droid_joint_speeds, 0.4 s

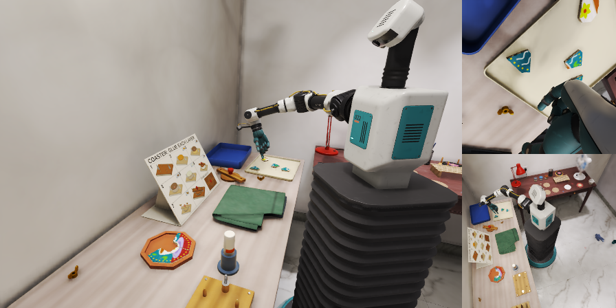R joints -19 86 65 113 -96 85, 222 -599 124, 7 87 -50, -51 -39 -76, 36, tips 15 12 124, 15 82 125, 6 44 74, -10 40 66, -21 39 60. Torso joints 351. Base. Camera 587 684 588, -14 -93 -34, -99 14 4

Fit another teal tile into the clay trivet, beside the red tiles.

[-0.20, -0.06, -0.26, 0.10, -0.23, 0.34, 0.62, 0.000, 0.000, 0.000, 0.000, 0.000, 0.000, 0.000, 0.000, 0.000, 0.000, 0.000, 0.000, 0.000, 0.000, 0.000, 0.000, 0.000, 0.000, 0.000]
